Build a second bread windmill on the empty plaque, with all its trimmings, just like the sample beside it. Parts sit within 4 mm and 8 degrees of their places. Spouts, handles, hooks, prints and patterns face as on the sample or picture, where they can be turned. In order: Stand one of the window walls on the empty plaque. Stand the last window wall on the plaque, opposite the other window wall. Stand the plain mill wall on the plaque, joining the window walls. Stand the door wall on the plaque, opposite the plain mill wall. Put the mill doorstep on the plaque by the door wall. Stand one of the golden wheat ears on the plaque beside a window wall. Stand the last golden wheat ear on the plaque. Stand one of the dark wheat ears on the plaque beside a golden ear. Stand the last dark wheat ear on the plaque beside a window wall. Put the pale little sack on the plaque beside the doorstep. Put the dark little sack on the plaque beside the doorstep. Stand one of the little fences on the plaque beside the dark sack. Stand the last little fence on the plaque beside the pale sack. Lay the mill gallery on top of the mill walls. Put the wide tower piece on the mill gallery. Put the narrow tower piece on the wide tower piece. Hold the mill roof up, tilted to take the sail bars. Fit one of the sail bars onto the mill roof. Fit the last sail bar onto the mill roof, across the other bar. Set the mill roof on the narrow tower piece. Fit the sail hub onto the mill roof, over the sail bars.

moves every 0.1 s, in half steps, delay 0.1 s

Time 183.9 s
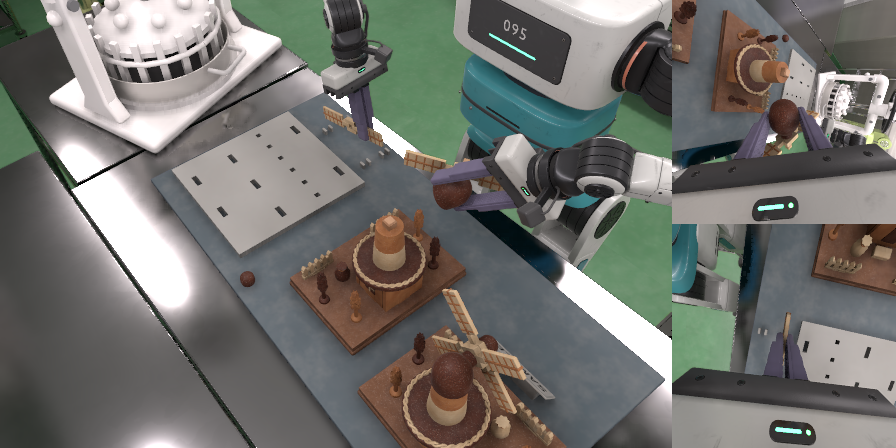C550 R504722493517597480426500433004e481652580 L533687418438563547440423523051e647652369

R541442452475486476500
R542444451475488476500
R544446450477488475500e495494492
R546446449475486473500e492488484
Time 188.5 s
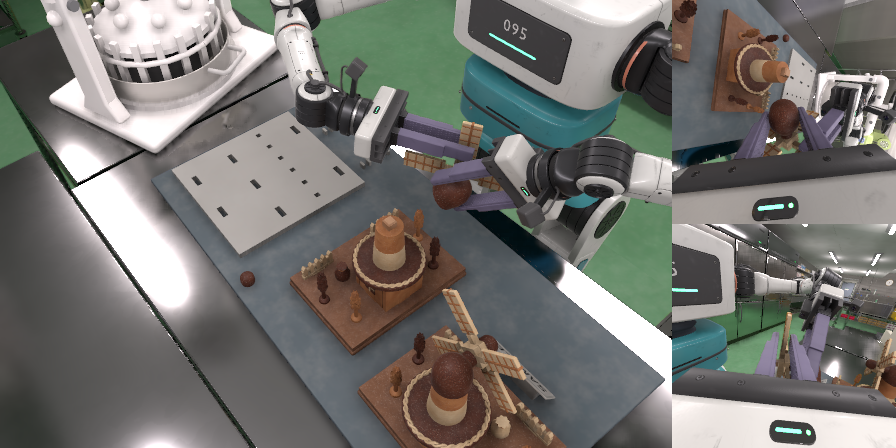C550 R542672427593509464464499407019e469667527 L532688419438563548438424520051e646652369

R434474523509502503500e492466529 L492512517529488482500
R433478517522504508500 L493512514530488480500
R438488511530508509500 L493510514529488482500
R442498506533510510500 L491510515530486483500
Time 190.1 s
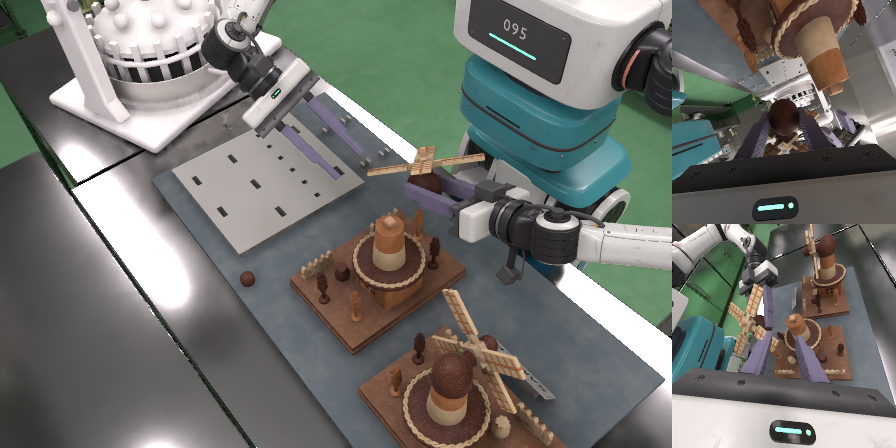C550 R492684430565565461425548455042e470639528 L523697432437529572423480440051e637665367

R452540493525526513500 L489506512533488495500
R452540493525528513500 L489508512526490495500
R455540493524528511500 L490508511519492497500
R453540494522528512500 L494504506512496500500
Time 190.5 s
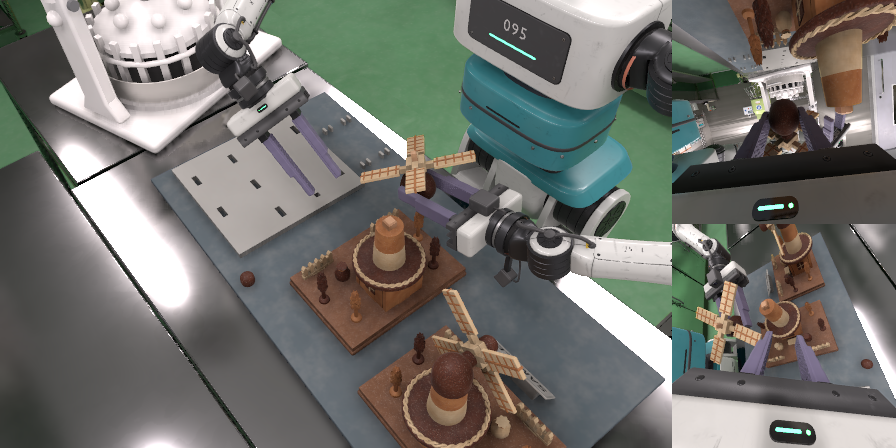C550 R482693429551578463414547481042e471636524 L520699435432516572427498431051e637672368

R455542493520528513500
R457542492520530513500
R457544492519530514500
R455544493517530515500
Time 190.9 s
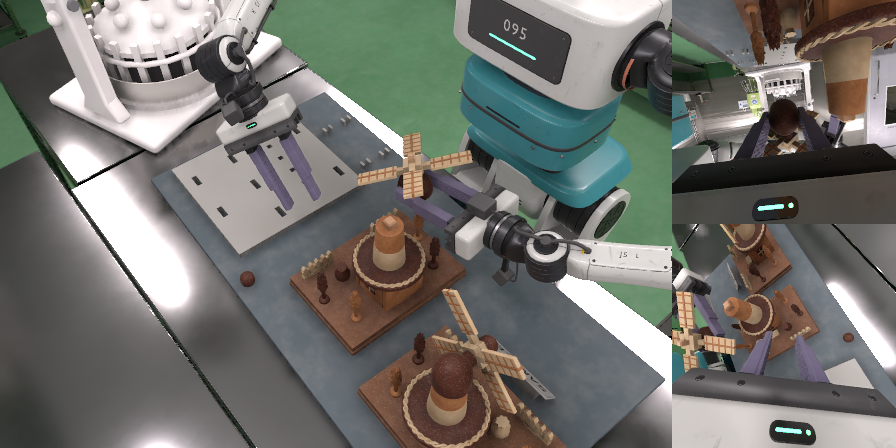C550 R472702427536587467409540508042e473634519 L520699435431513571428501430051e637673368

R458542494516532514500
R460542493516532514500
R460544493514532515500
R460546493511534514500
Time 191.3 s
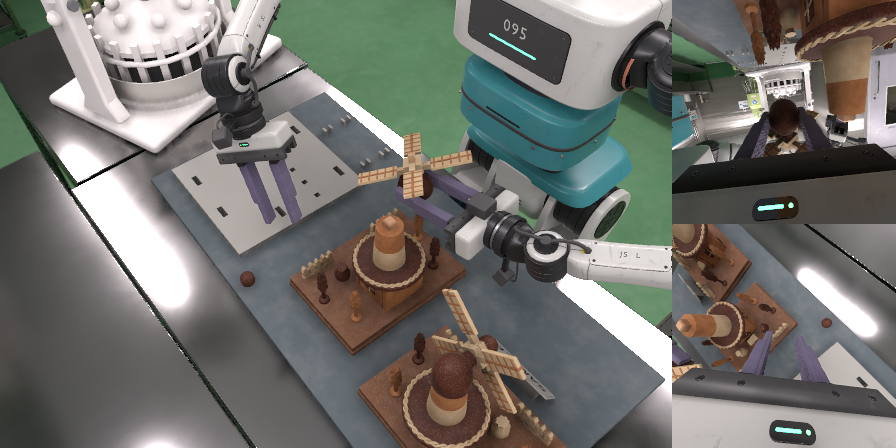C550 R462712425519594471410528534042e475633513 L520699435431513571428501430051e637673368

R461546494510534515500e505508475
R462546493511532517500e505518478
R464546492508532516500e504520473
R466546491508534516500e507522474
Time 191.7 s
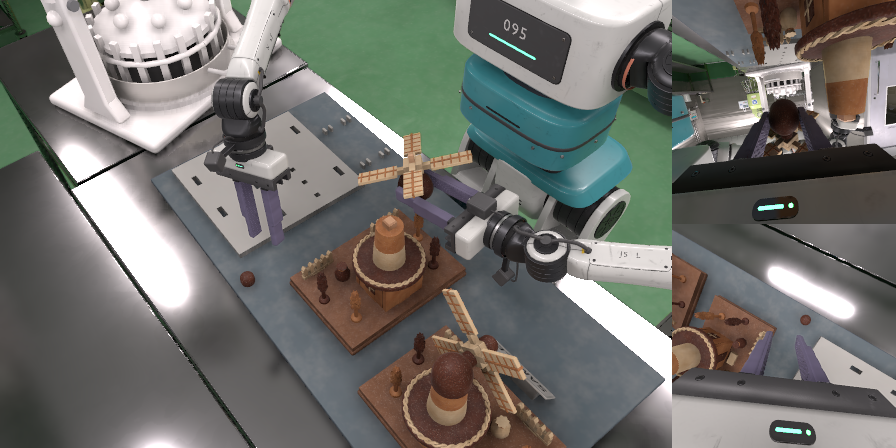C550 R454722424501597477420515558042e476636507 L520699435431513571428501430051e637673368

R465546494506534517500e506526472
R467550493504532517500e507530470
R468552492503530515500e507538470
R478546492502520511500e504540481
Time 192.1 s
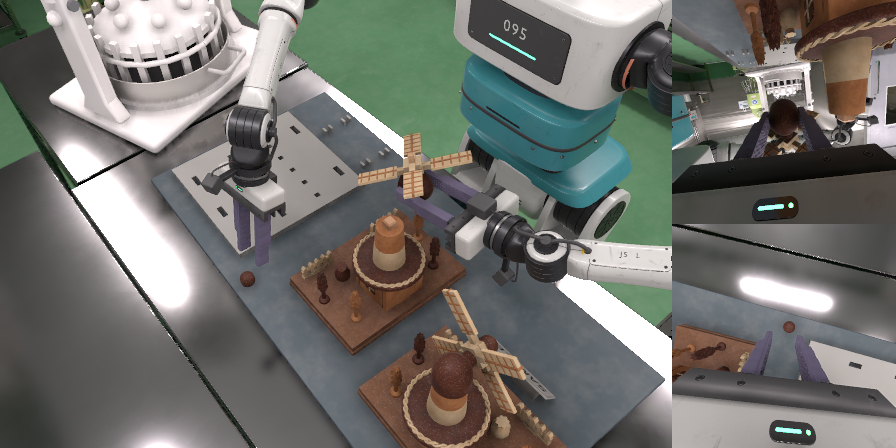C550 R446733422484597483435503576042e478643501 L520699435431513571428501430051e637673368

R487536494502508506500
R493518497
R499504498498500501500
R500500500
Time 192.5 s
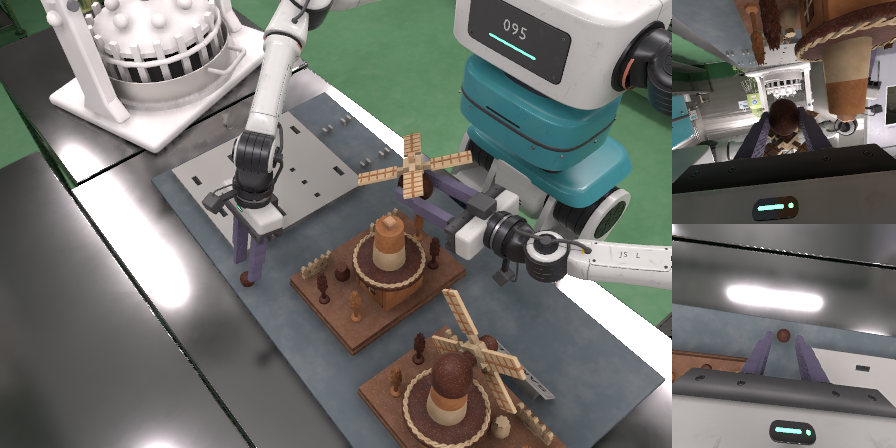C550 R443739421479597485440500580042e478647499 L520700435431513571428501430051e637673368

hold
R500502500
R497514499
R493528497
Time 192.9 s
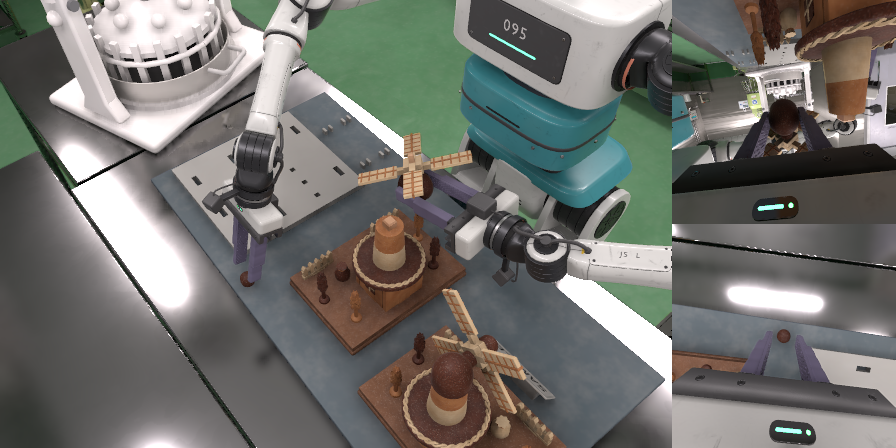C550 R443740421479597484440500580042e478648499 L520699435431513571428501430051e637673368

R492534495
R494530494
R495518496
hold
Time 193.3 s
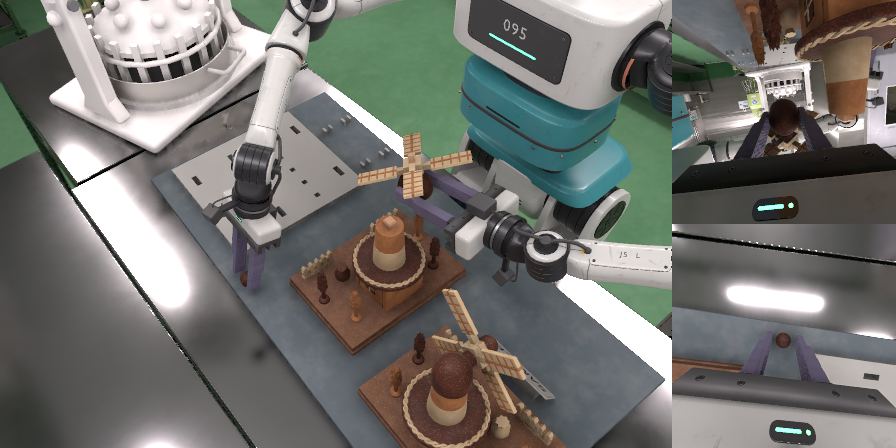C550 R442747420480597485440500580042e479653496 L520699435431513571428501430051e637673368

R500500500
R502500499500500500476
R500500500
hold
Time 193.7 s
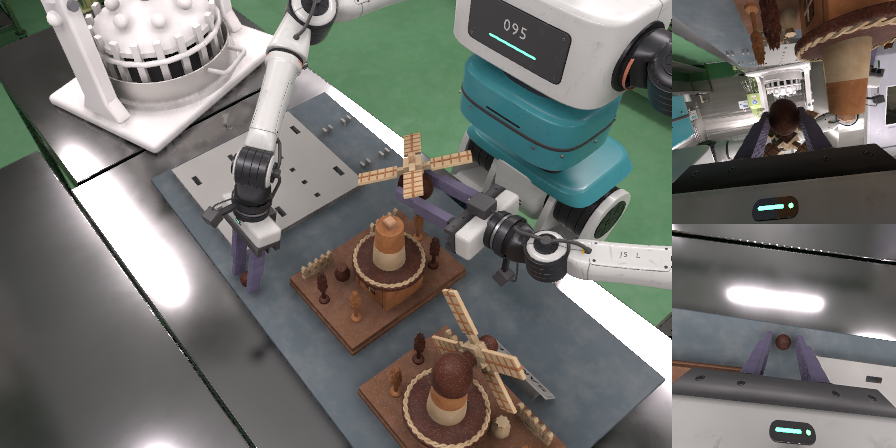C550 R442747420479597485440500580041e479653496 L520699435431513571428501430051e637673368

hold
hold
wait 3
R500486500500500500490
R503468501
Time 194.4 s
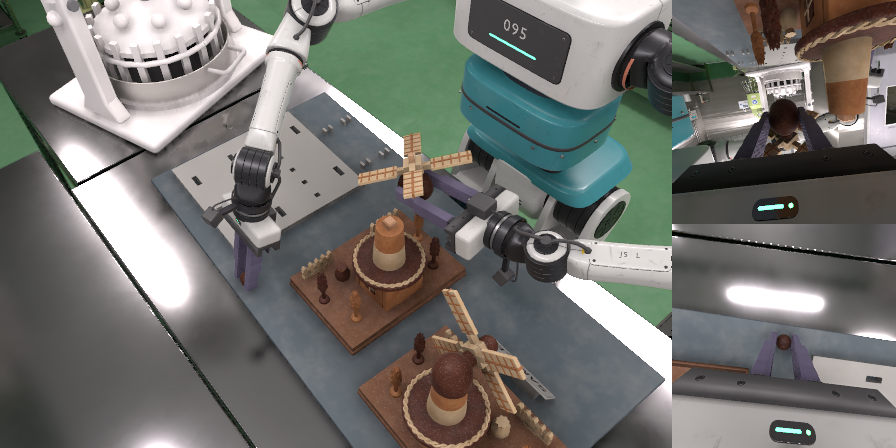C550 R442747420480597485440500580026e479653496 L520700435431513571428501430051e637673368

R511442502499500498500
R522422505495498496500
R536410508493496493500
R547410510493496493500
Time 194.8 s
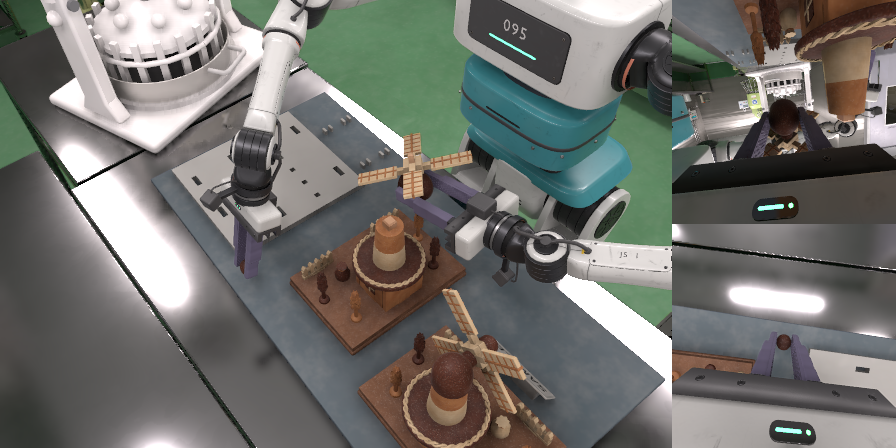C550 R445733421481596482440503580025e476642503 L520699435431513571428501430051e637673368

R558414512493496493500
R566418514492496491500
R570422517492496491500
R573426517492496491500e505450544
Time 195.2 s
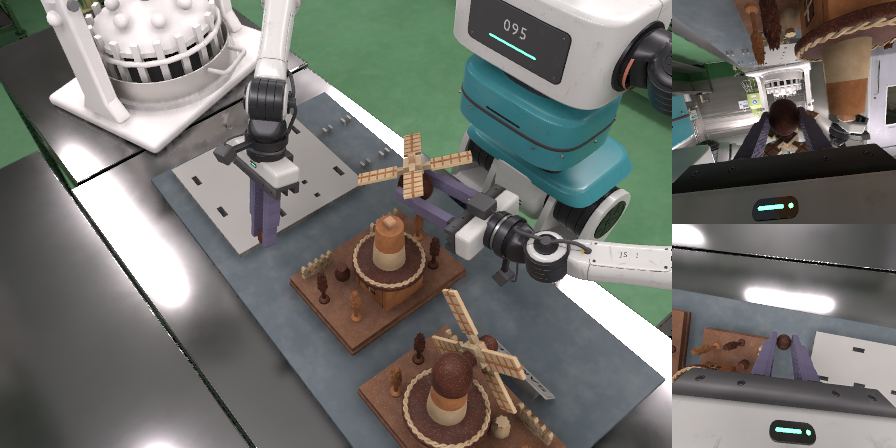C550 R458714424487596475438512577025e475630514 L520699435431513571428501430051e637673368

R579430518492496491500
R581434519493496493500
R584438520493496493500
R586440518493496490500
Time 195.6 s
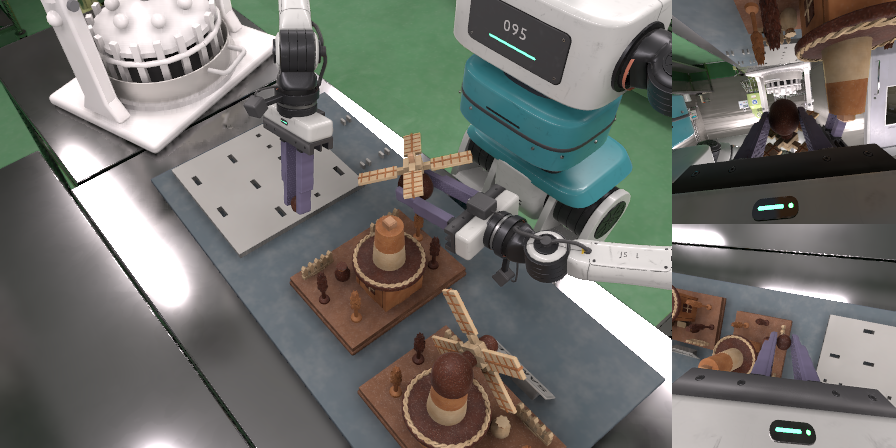C550 R476699427492594468436520574025e477620524 L520699435431513571428501430051e637673368

R587442520493496490500
R588444522492496491500
R591448522492496491500
R592450521492494491500e516470525
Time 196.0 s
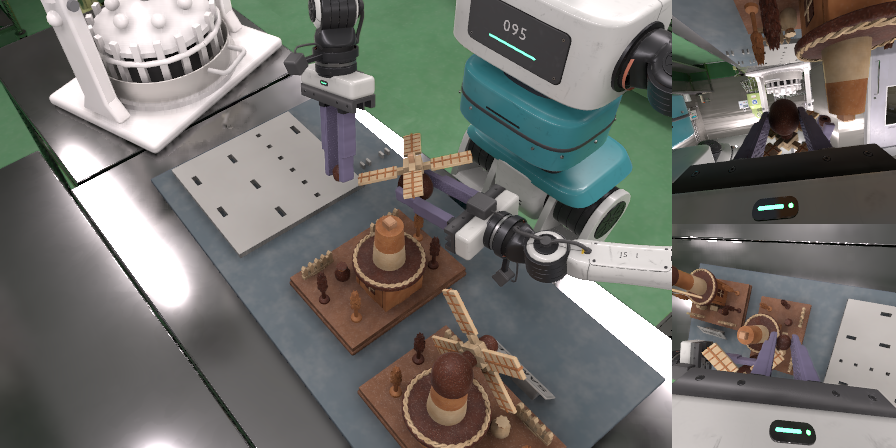C550 R495686432499592462436529571025e480614531 L520699435431513571428501430051e637673368

R588456519495496492500e516470518
R581462519496496493500e515476512
R560476516
R537486509
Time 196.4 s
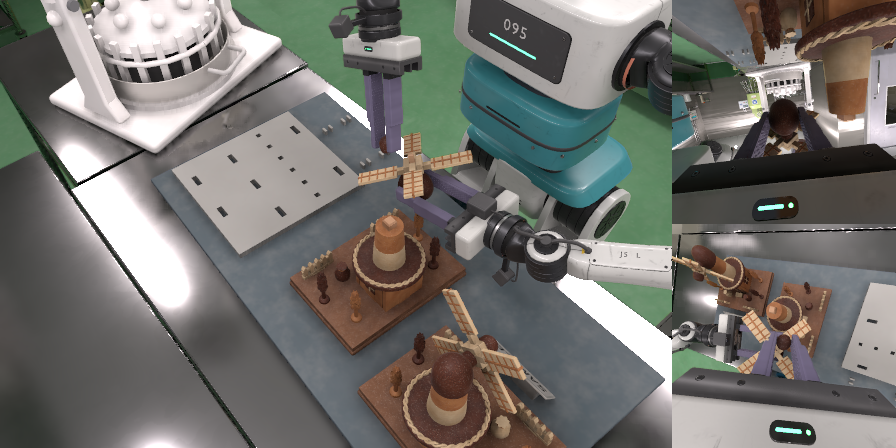C550 R513677436504591458435535567025e483608535 L520699435431513571428501430051e637673368

R517494504499500498500
R506498501
hold
hold
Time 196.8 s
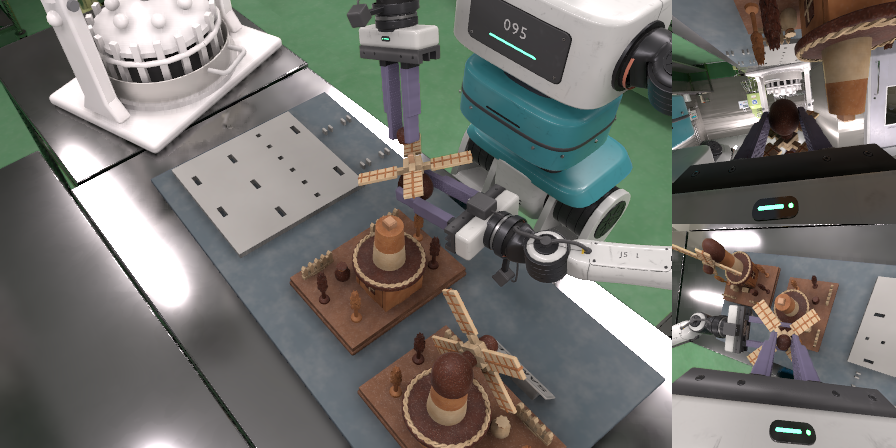C550 R517676437505590457435536567025e484608535 L520700435431513571428501430051e637673368

R502508496501494502500
R503518493499490503500
R505526492499488506500
R507528493500488504500
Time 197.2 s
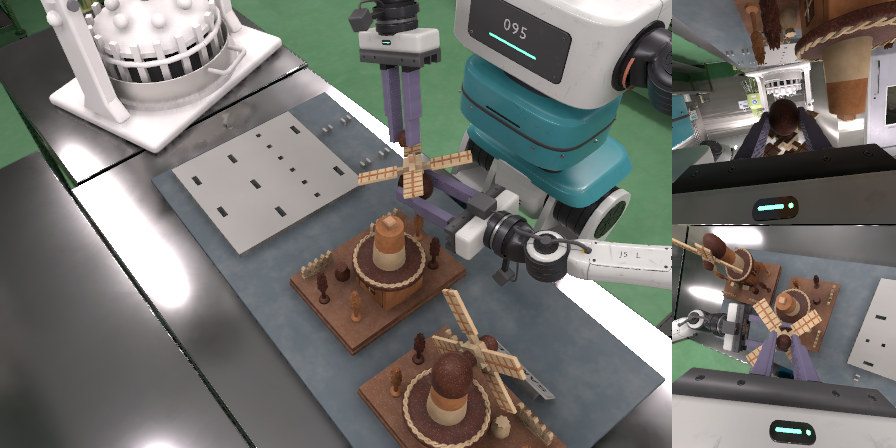C550 R517678436506590457431535564025e483609533 L520699435431513571428501430051e637673368

R506522494499492503500
R504518495
R505520497
R507524496
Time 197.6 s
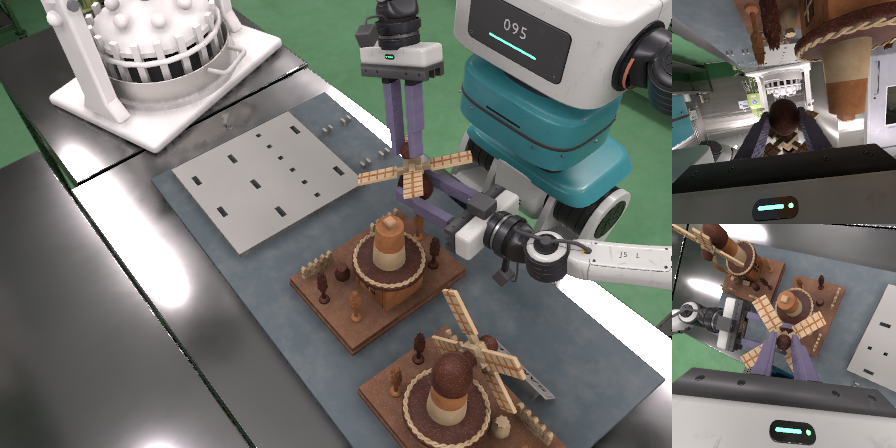C550 R518683435506590457428534560025e482610530 L520700435431514571428501430051e637673368

R508524495
R507522496
R503516498
hold
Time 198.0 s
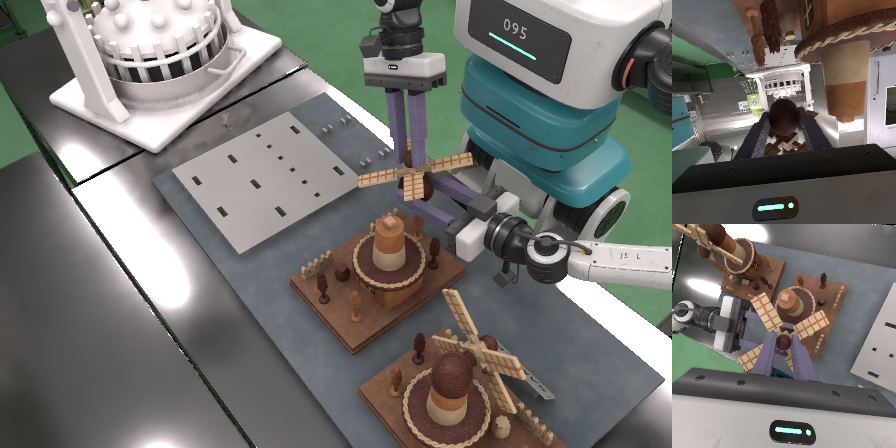C550 R520686434506590457428534560025e482611529 L520701435431514571428501430051e637673368

hold
R499498503
R499488506501500502517
R498490504
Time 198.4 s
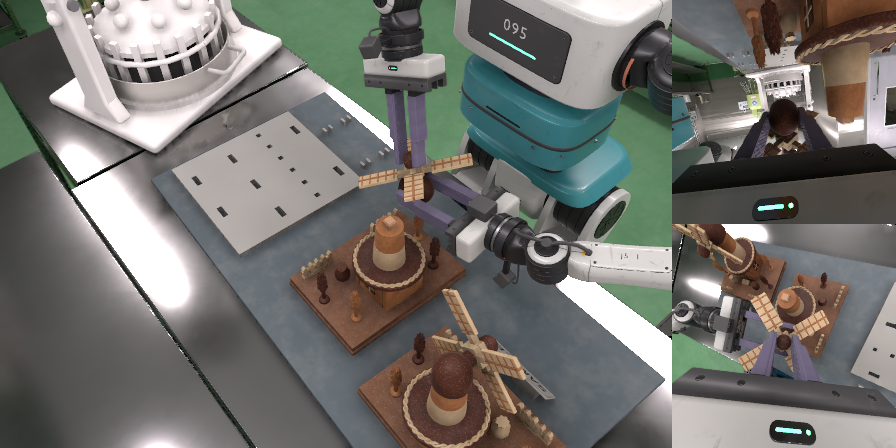C550 R519686434506590457428534560025e482610529 L520700435431514571428501430051e637673368

hold
hold
hold
hold
